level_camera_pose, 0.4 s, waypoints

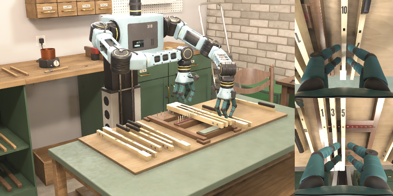R 167 529 1736, 1 100 -6, -77 -3 -64, 16, tips 19 -16 131, 19 16 131, -19 16 131, -19 -15 131. L 361 600 1715, -1 100 0, 76 0 64, 15, tips 19 16 131, 19 -16 131, -19 -15 131, -19 15 131. Base. Camera 652, -1 29 96, 100 2 0
R542632684501600494423497436016t500500500i500500500m500500500r500500500 L590650679499600500576500564015t500500500i500500500m500500500r500500500 B500500500

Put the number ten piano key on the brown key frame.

R542631684501600494423497437016m500499500r500499500 L590653679500600500576500564015t500501500
